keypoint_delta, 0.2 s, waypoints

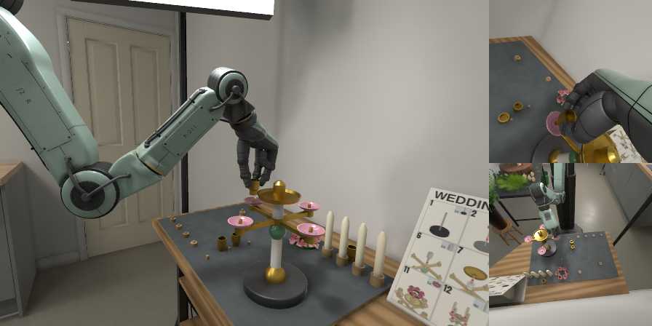R 29 163 665, 0 100 1, 67 -1 74, 21, tips 20 35 148, 31 75 150, 8 76 150, -14 52 67. Base. Camera 1277, 0 18 98, 100 -3 0

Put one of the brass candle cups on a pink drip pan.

R501508500510500510491500489t501515496i499493498m500492497r500500500 B500500500
